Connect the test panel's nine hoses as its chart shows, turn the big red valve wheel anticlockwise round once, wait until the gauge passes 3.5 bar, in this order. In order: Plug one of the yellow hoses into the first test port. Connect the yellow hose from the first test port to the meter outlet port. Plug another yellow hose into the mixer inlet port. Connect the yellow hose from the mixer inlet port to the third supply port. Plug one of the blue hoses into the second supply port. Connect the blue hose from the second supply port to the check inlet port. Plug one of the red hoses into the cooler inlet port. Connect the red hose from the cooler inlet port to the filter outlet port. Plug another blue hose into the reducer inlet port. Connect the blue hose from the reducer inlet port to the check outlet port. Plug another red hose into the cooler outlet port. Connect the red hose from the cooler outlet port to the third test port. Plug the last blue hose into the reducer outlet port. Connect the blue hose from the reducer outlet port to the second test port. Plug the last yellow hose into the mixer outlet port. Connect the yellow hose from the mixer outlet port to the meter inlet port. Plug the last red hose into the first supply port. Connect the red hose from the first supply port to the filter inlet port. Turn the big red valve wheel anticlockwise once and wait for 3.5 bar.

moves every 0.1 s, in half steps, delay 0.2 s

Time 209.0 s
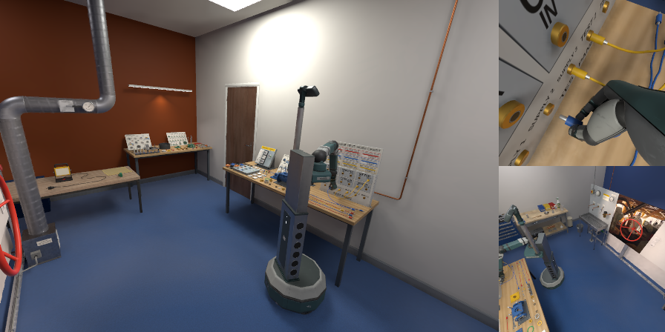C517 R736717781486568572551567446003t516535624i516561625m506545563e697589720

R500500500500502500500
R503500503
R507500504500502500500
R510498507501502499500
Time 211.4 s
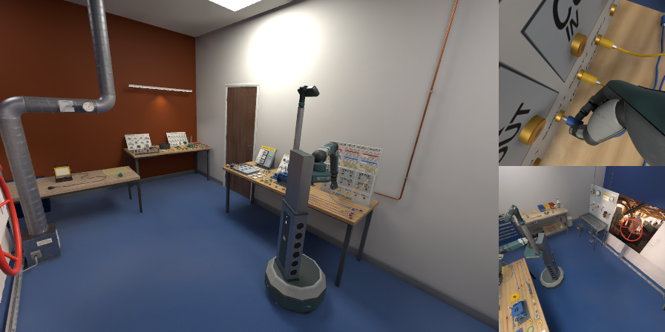C517 R741717784487568572550568446001t515536624i516560625m506545562e698592720

R507496510
hold
hold
hold
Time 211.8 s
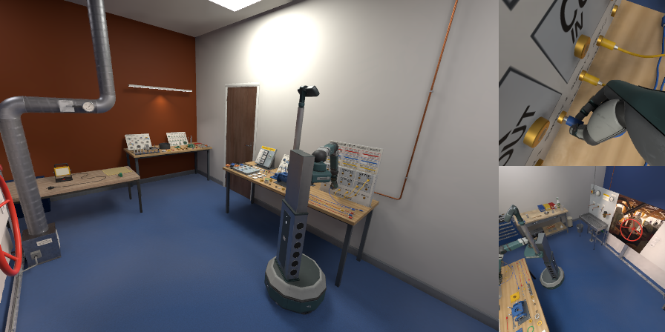C517 R742717785487568572550567445001t515536624i516560625m506545562e698593720

R501498504t503514495i502485494
R500500500t500501500i500499500
R499500499t500498500i500502500
R496500496t500497500i501503500
R491504492503502500500i500502500
R487506487i500501500
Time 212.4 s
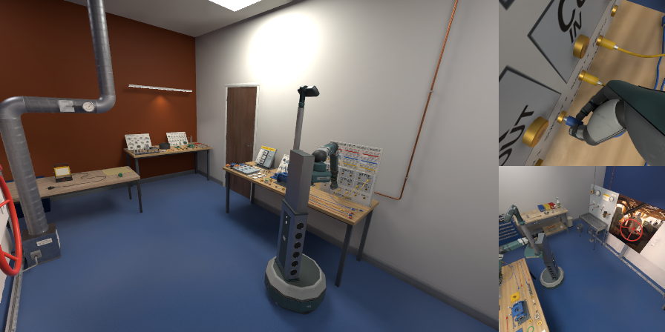C517 R741717785487568573550568446004t515535624i516562625m506545562e698592720

R484506488503502500500
R484504488t500497500i500499500m500500502
Rm500497504
R497502497m500499507
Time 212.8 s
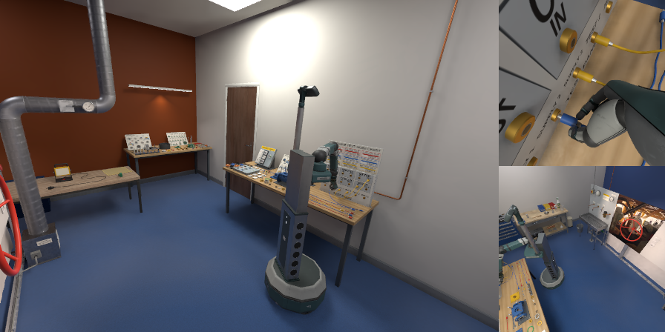C517 R739718783489566574549568446006t515533624i516564625m506545562e698591720

Ri499500500m500500504
Rm500500503
Rt500504500i500496500m500500506
hold
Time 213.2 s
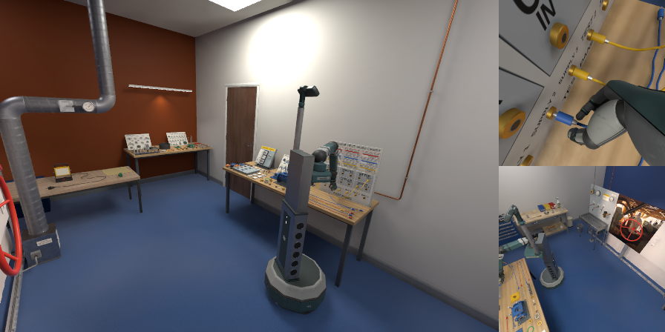C517 R738719782489566574549568446008t515530624i516563625m506543568e697590720

Ri500495500
Rt500504500i500495500
Ri500495500
Rt500503500i501495500
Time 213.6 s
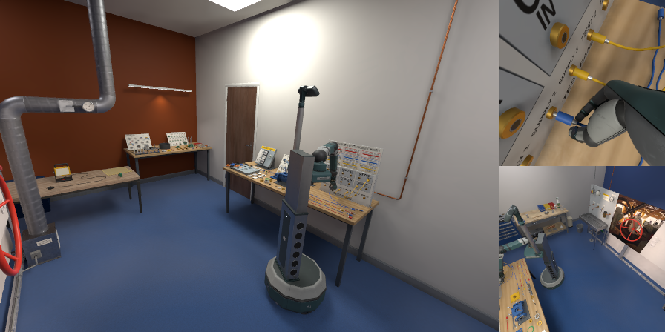C517 R738719782489566574549568446003t515534624i516560625m507543574e697590720

R499500501t500504500i500499500
hold
R500500500t500504499i501494498
Rt501506498i502489497m500500497
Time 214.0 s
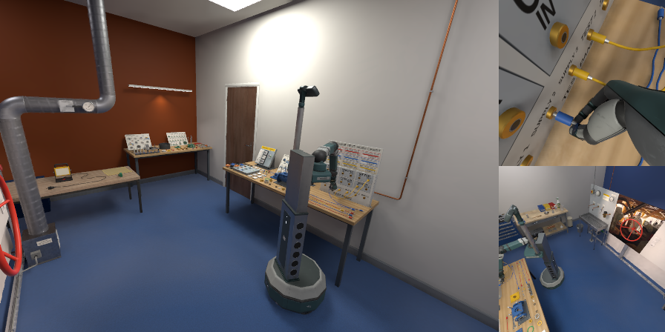C517 R738719782489566574549568446000t515537624i516556626m507543574e697591720

Rt501505498i502491497
Rm500500497
Ri501492497m500500497
Rt500506498m500500497
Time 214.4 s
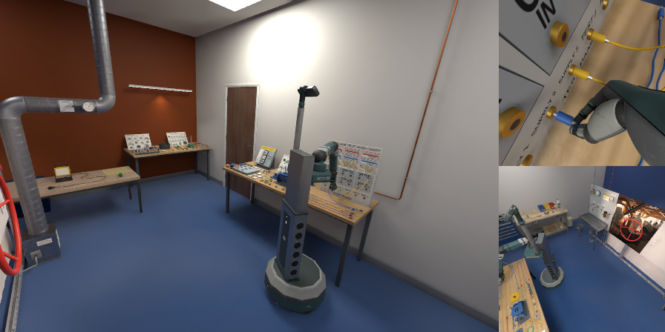C517 R738719782489566574549568446000t515537624i516555626m507543572e697591720

Rm500500497
Rt500507498i501491497m500500497
R504500504m500500497
R509498508i502490497m500500497
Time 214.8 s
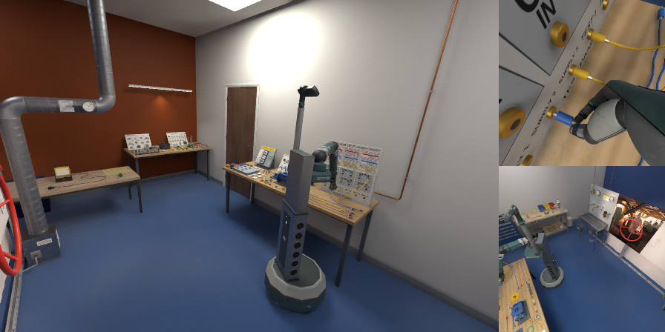C517 R738719782489566574549568446000t515537624i516555625m507543569e697591720

R512496511t501508498m500500497
R514492514t502509497i502488496
R516492515t503511497i502487496m500501498
R516490515t504511496i503485494
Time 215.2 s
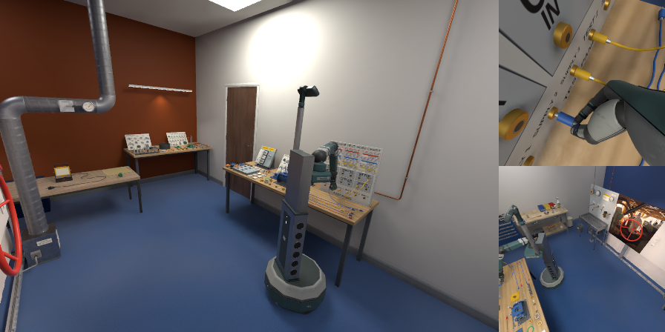C517 R738719783489567574549568446000t513538624i516555626m507544565e697591720

R517490517t504512496i503484494m500501499
R516490518
R516488518
hold
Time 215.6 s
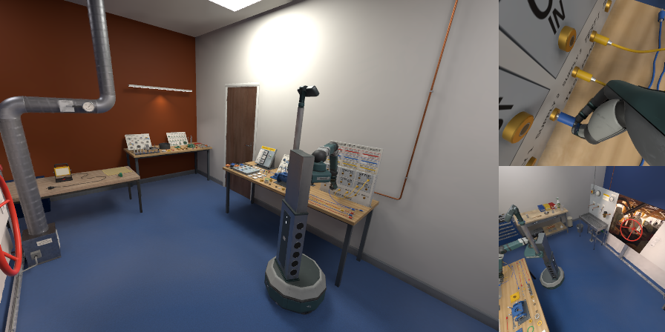C517 R739718783488567573549568445000t512539623i516556626m507545563e698592720

R516490518
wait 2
R516490521
hold
R516488521
R517488520
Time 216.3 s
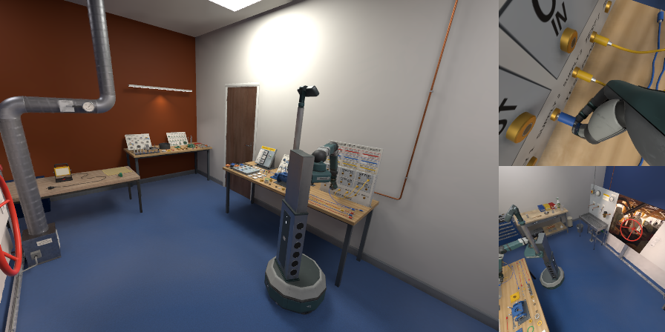C517 R739718783488568573548568445000t512540623i516557626m507545563e698592720

R517490520
R516494521
R515494522
R513494524
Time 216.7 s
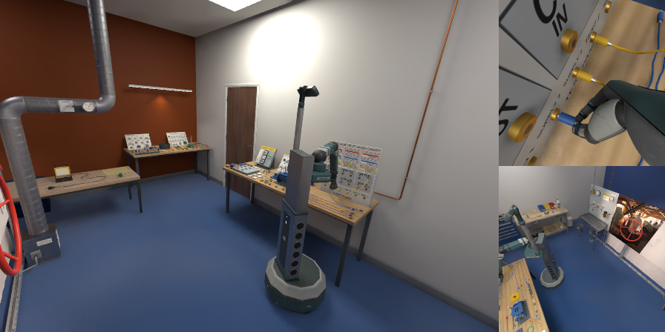C517 R739718783488568573548568445000t512540623i516557626m507545563e698591720

R510492518
R510488515
R512488517
R513486515
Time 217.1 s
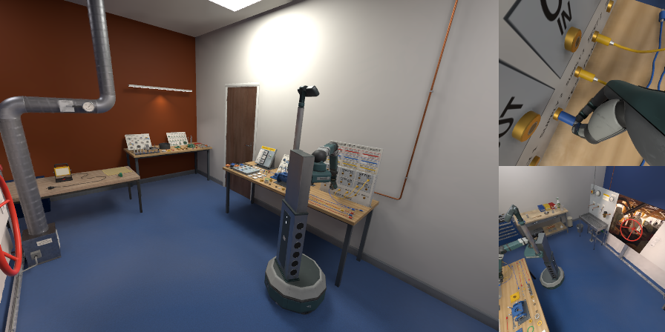C517 R739718784488567573548568445000t512540623i516558626m507545563e697592720

hold
hold
R510488510
R504488507t503504499i502488496m500500502
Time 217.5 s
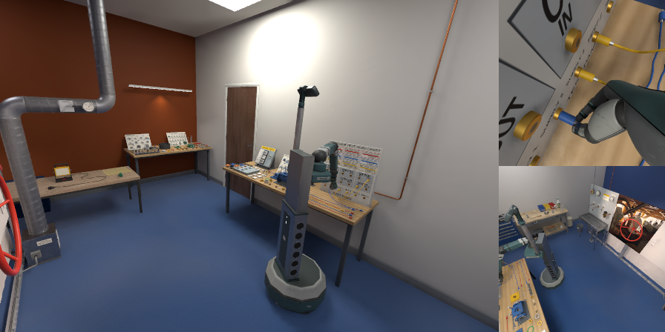C517 R739717784488567573548568445000t512541623i516558627m507545563e697592720

R501490504t503494500i501500498m500499507
R499490501t502487501i500507499m500499506
R497490497t501486501i499508498m499499508
R497492492501500499500i500506499
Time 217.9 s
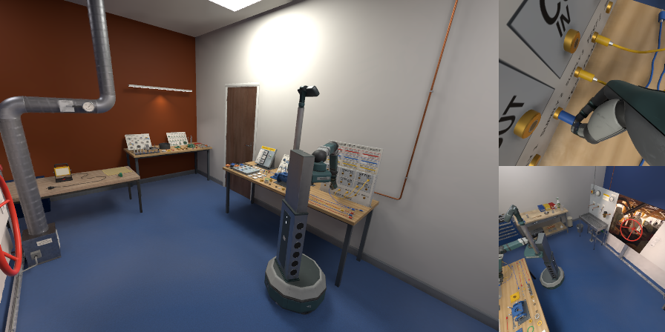C517 R739717784489567574549568446000t515539623i515561626m507544567e697590720

R498490484
R498482476t500499500i500501500m500500502
R499474466499500499500
R498468462
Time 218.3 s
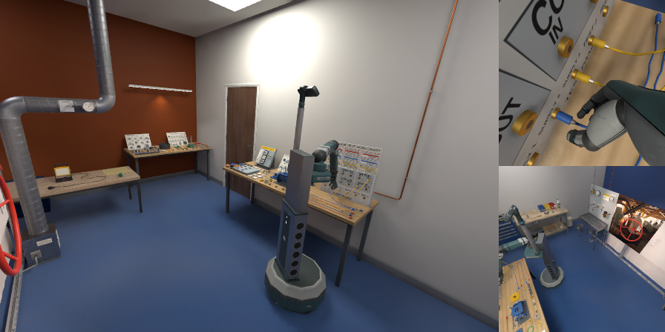C517 R739714781489566574549568446014t515527624i516568625m506543574e697586719

R484468462
R471470464499496499500
R478460459497488494500
R494452452497478489500
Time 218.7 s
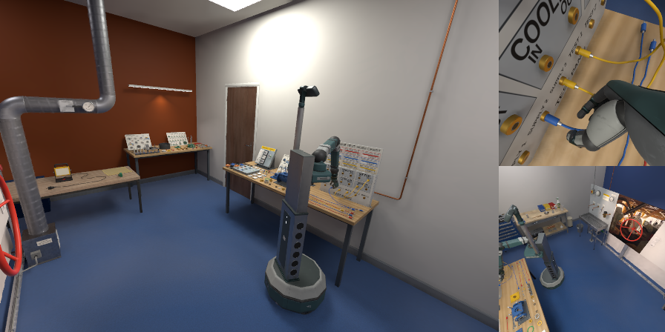C517 R736708773490567574550568446014t515527624i515568625m506543574e698578717

R507460440493464482500
R516474432490456476500
R519480429488454475500
R517480428487452473500
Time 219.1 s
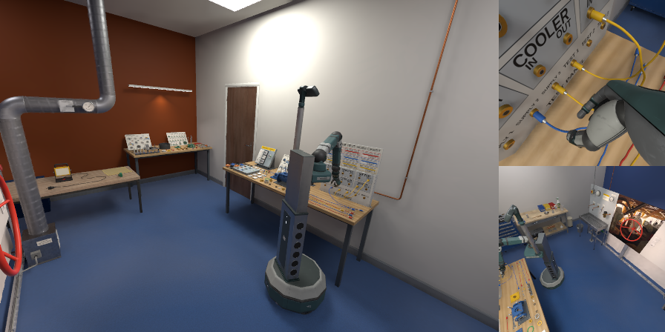C517 R736699761482571568568559456014t515527624i515568625m506543574e698567711

R517480428485452472500
R517480428483454472500
R517480430483456472500
R517480430480456472500
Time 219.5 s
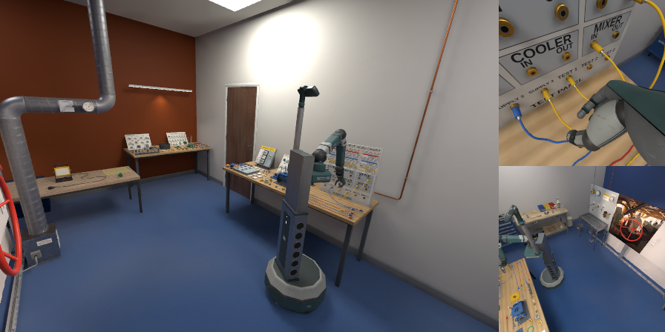C517 R740695743476583550592537483014t515527624i515568625m506543574e702559700

R516482429478456474500
R514482430477458472500
R514482430477458472500
R516482432474458472500
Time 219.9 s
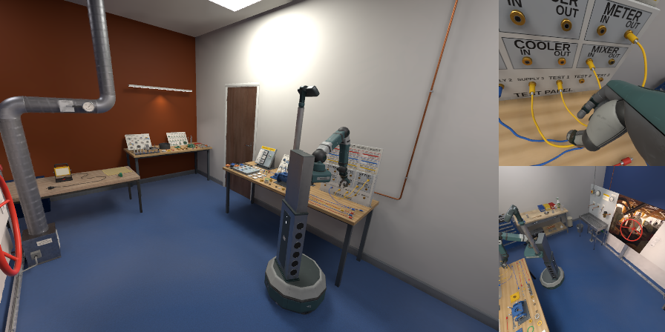C517 R743691729481593532598518507014t515527624i515568625m506543574e704555694

R514482433473460474500
R513482432470460474500
R512482430470460474500
R512484430468462475500
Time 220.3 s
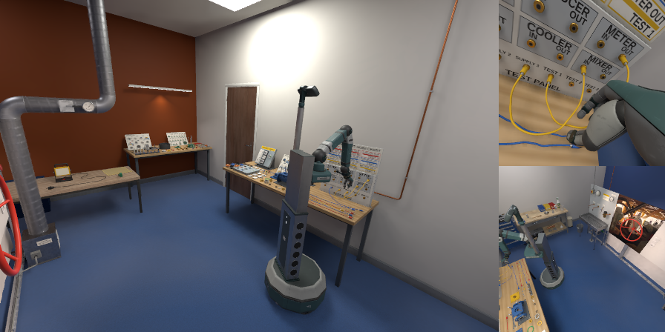C517 R747688713495600509594502535014t515527624i515568625m506543574e705550686

R513486432466464475500
R513488432466464475500
R512496430463464475500
R512510433464466477500
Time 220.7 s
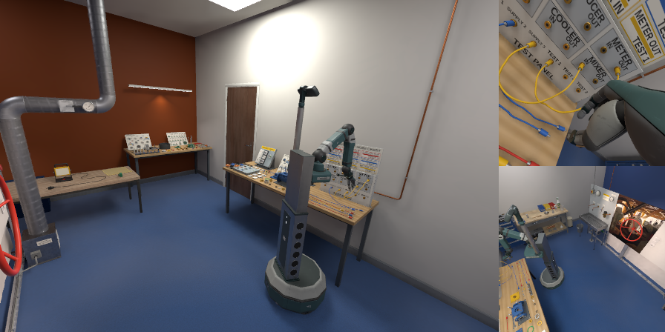C517 R750684698516598486579496561014t515527624i515568625m506543574e706547679

R509550450474478483500
R507590470484488490500
R504610487493494496500
R501616496
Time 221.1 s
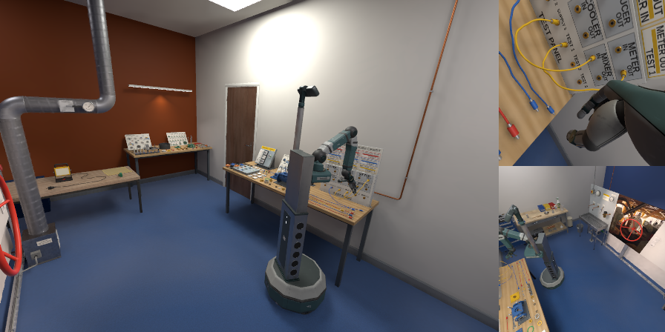C517 R753691686534589470565501576014t515527624i515568625m506543574e711551675

R500618500
R506612506500498500500
R529586528500496500500
R550558549500492500500
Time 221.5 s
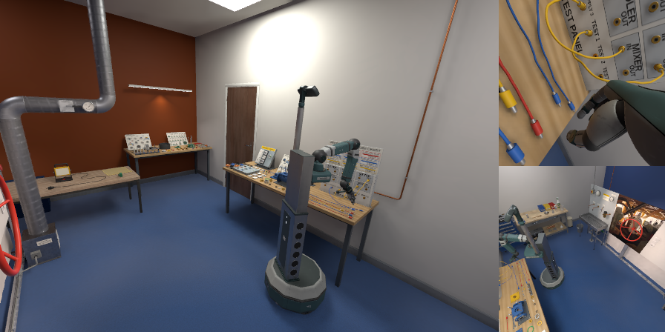C517 R753716685536588469564502577014t515527624i515568625m506543574e723576678

R553532554500492500500
R546516547500494500500
R533508535
R522504524501498499500
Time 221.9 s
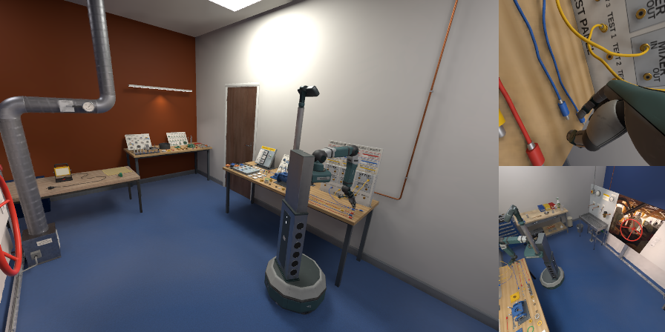C517 R765728695537588470559502580014t515527624i515568625m506543574e725591683

R510500513
R503500506500500500500
hold
hold
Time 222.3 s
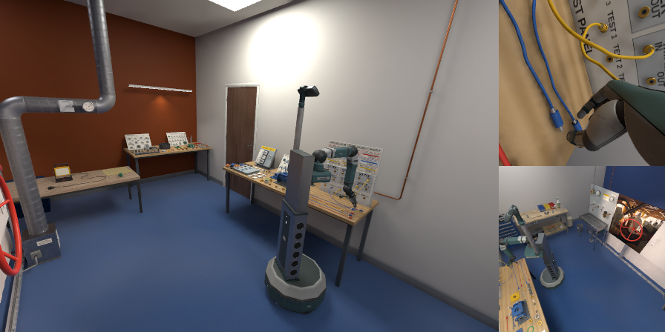C517 R768729698538588471558502581014t515527624i515568625m506543574e724592684

hold
hold
R499500499
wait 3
R510502498
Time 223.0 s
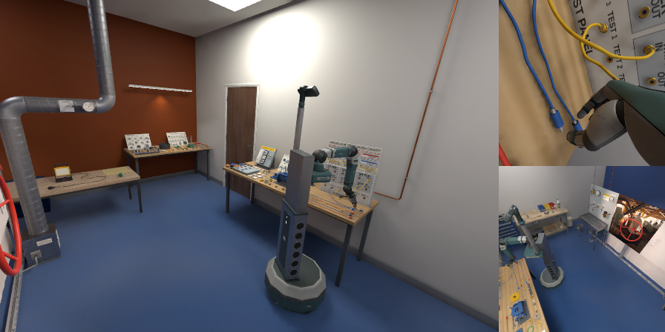C517 R768729698538588471558502581014t515527624i515568625m506543574e724592684

R523506500500502500500
R532510498500504500500
R541512498500504500500
R544512498500504500500
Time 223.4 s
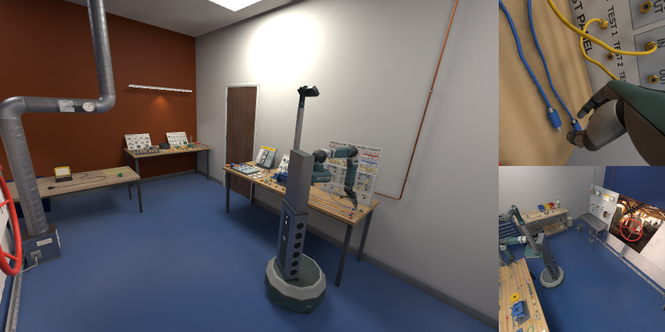C517 R772730698537588470560502580014t515527624i515568625m506543574e725594683

R542514499500504500500
R531520499
R518522498
R507520498
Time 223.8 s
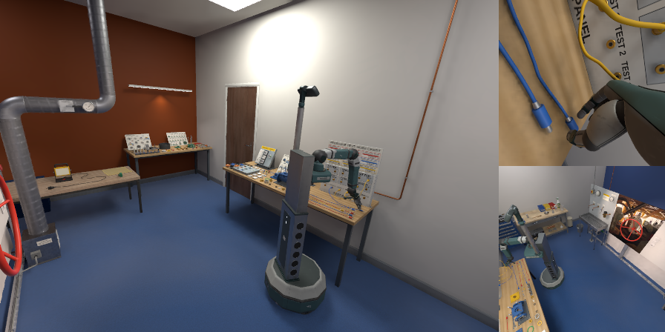C517 R781734698536588470561502579014t515527624i515568625m506543574e726599681

R503514500
hold
hold
hold
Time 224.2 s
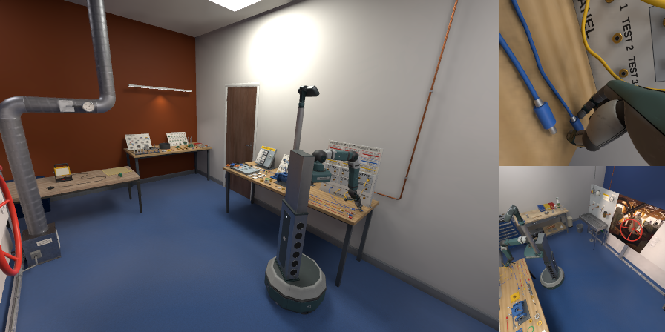C517 R782737697536588469562502579014t515527624i515567625m506543574e726603681

hold
hold
Ri500499500
hold
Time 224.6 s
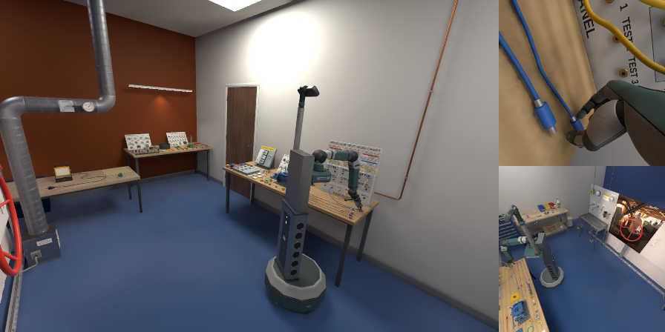C517 R782737697536588469562502579014t515527624i515567625m506543574e726603681

hold
hold
Rt500504500i500497500
R501500501
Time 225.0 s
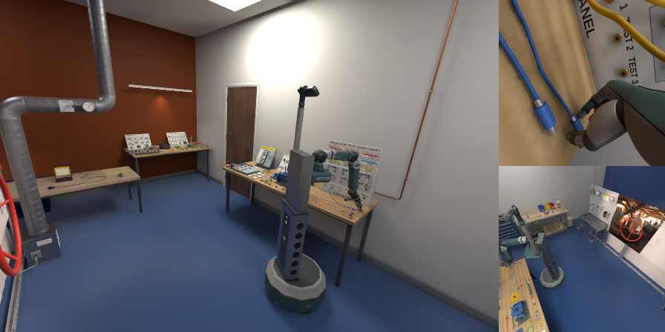C517 R782737697536588469562502579014t515527624i515567625m506543574e726603681

Rt500504500i500496500
Rt500504500i500496500
Ri500496500
Rt500503500i500496500
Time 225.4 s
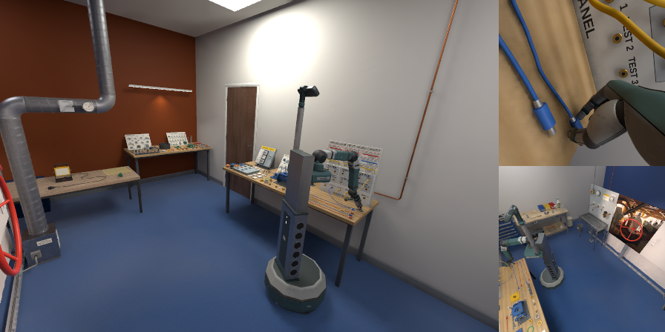C517 R782737698537588469562502579007t515531624i515564625m506543574e726603681

R500500500t500503500i500496500
R500498500t500499500i500499500
R500496500t500507498i501493498m500500499
R500490500t501514495i502487495m500500497
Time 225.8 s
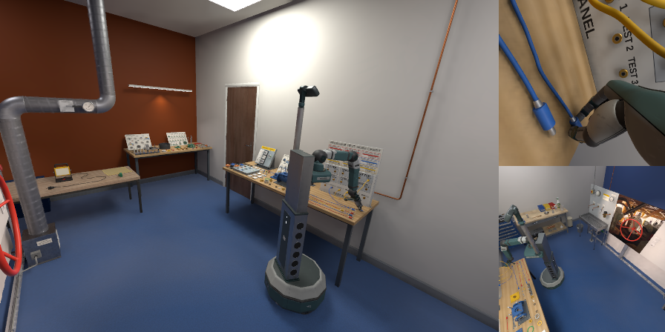C517 R782737698536588469562502579005t515533624i515561626m506543574e726603681

R500480500t501511497i502491497
R500470500t501508498i501492498m500500497
R500464500m500500497
R500464500m500500497
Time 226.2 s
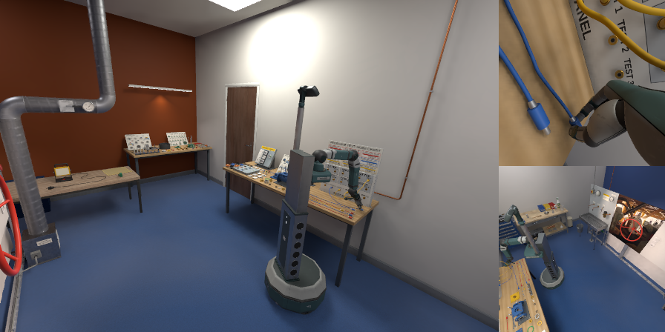C517 R782733698537588470562502579003t515534624i516560625m506544572e726600681

R500478500m500500497
hold
Rm500500497
R501500499
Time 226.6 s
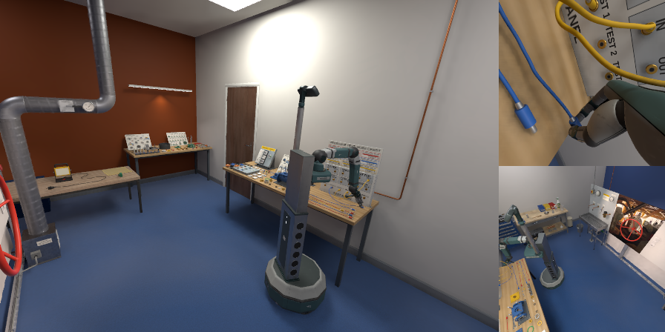C517 R782728698537588470561502579003t515534624i516560625m506544568e726594681

hold
Rm500500497
hold
R491498497
R479496493m500501498
R463494489
R445494485
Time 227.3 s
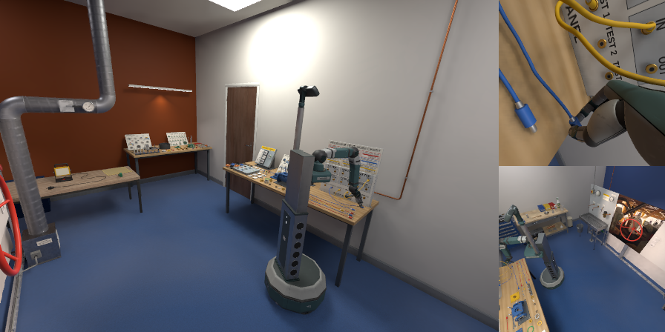C517 R781727697536588469562502579003t515534624i516560625m506544564e726594681

R428492480
R410488475500498500500t501509498i501491497
R399486472t502511497i502489496
R396484472500498500500t501513496i502487495
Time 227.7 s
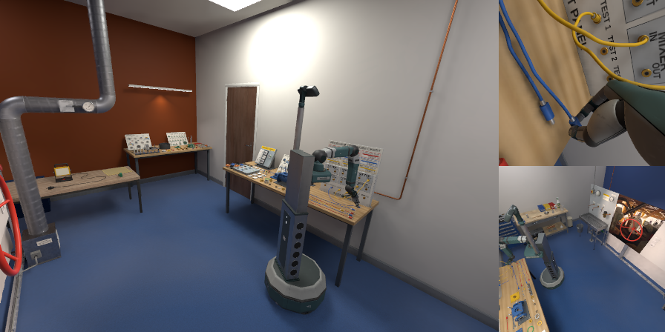C517 R767726694537588470561501579003t515534624i516560625m506545562e725589682

R395480482499494501500t502515495i503486495
R395472499499490501500t502517494i503484494
R398470519500484500500t502519493i503483493
R405472541500476500500t502518493
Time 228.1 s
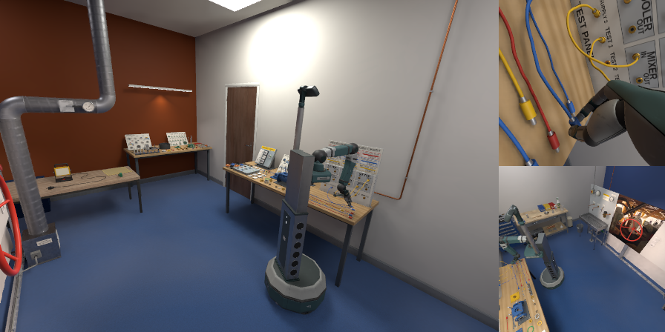C517 R747722689537588471559502581003t515534624i516559625m506545562e724586683

R412476562500470500500
R418478574500468500500i503482493
R431476580496464501500
R446472590490458502500
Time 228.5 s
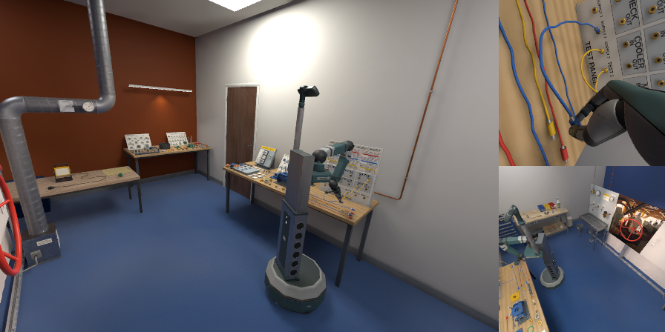C517 R726716697542588477545502589002t516535624i516559625m506545562e717583695

R466470595483456500500
R488468596477454498500
R502468596474454498500
R506466595473456499500
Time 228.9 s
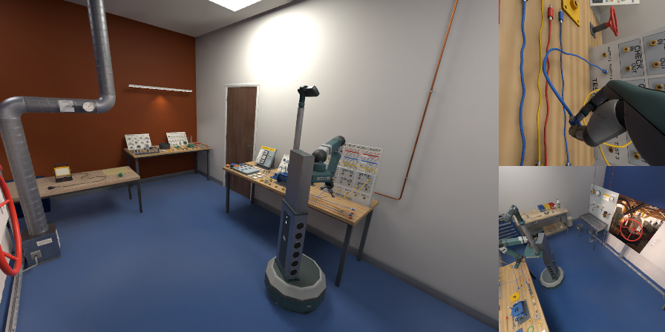C517 R715710715548586484517509598002t516535624i517559625m506545562e704574709

R506464595474456498500
R504464596474456498500
R506464597474456498500
R507464599474456498500
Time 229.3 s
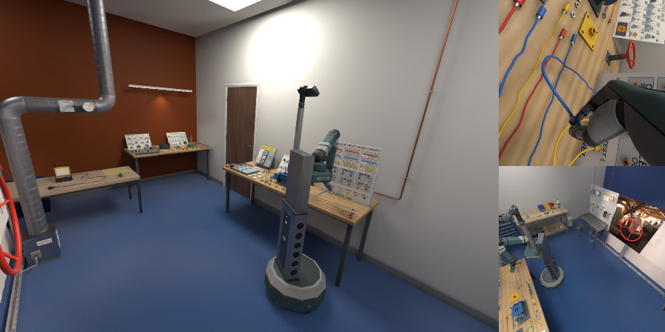C517 R717702736556582485484529594002t516535624i517560625m506545562e692561713

R503468600477458498500
R498472606483464497500
R491478608490470499500
R485484608494478500500
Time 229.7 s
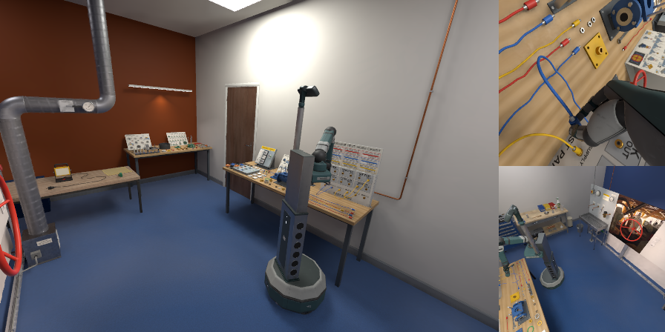C517 R719695757562577489456546577002t516535624i517560625m506545562e684557715

R485492605497486500500
R489498601500490500500
R501504585501494499500
R517510566
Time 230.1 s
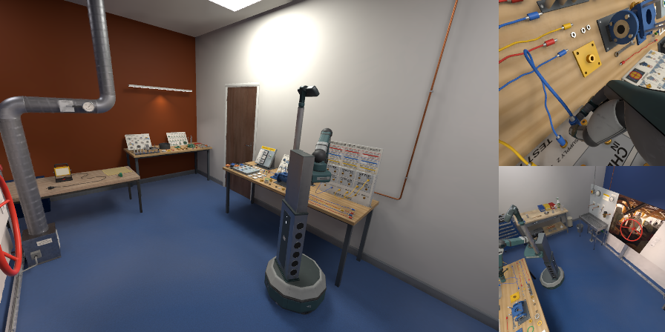C517 R716691781564577495444551565002t516535624i517560625m506545562e679563722

R522512543
R519510524
R512506511
Rt502514495i502484494
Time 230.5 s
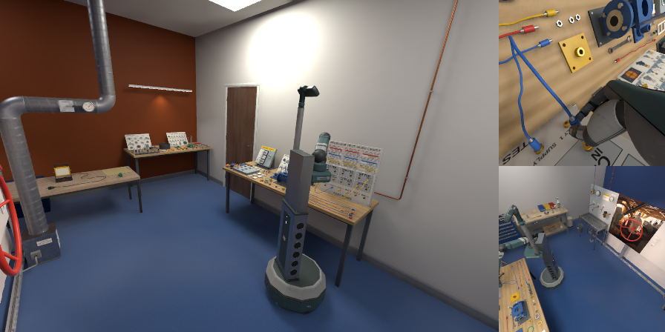C517 R719693796564577497442551564002t516535624i517560625m506545562e679573726

Rt502508498i501490497
R500500500t501506498i500492497
hold
Rt501507498
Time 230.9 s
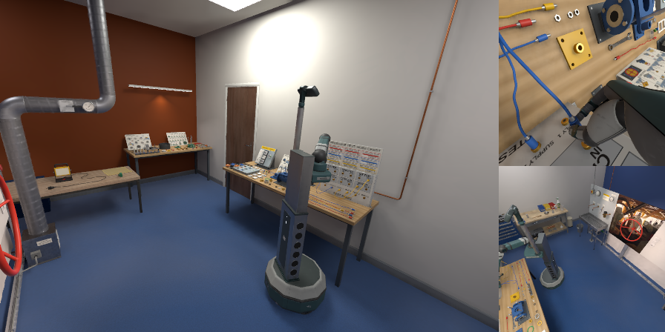C517 R721694797565576497442551564002t516535624i516560625m506545562e679575727

hold
hold
hold
hold
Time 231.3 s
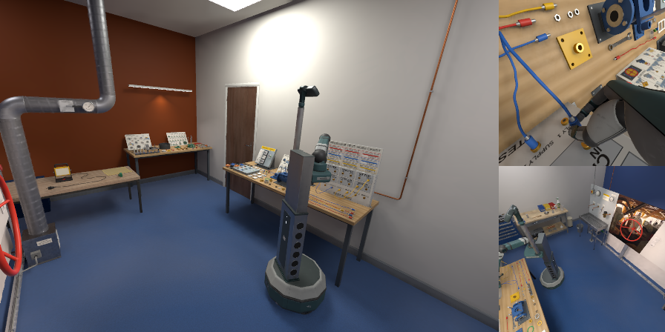C517 R721694798565576498442551564003t516534624i516559625m506545562e679575727

hold
R503500503500502500500
R506498506499502501500
R507498507
R509498508
R510500507
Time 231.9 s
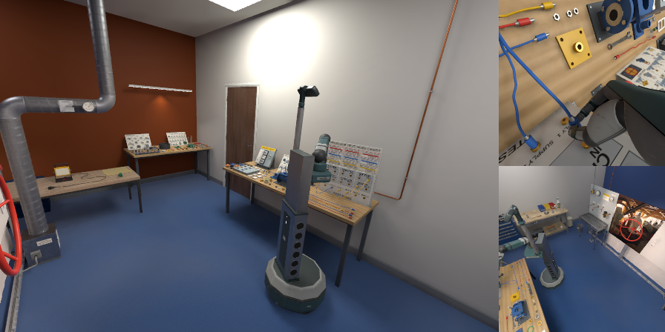C517 R721694798564577497443551564004t516534624i516559625m506545562e680575727

R509500508500500500500
R507500507
R507500507
R509500506
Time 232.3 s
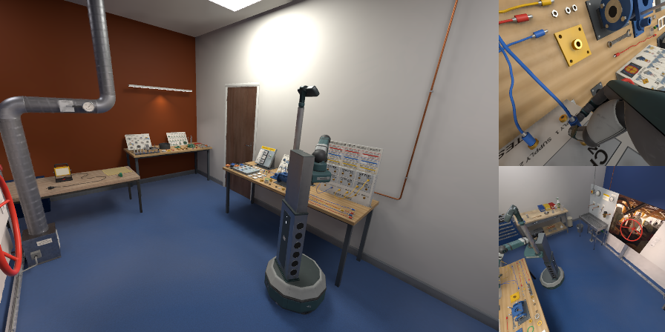C517 R723694800564577496443551564004t516534624i516559625m506545562e680578727

R509498506500500500500
hold
R501500501
hold
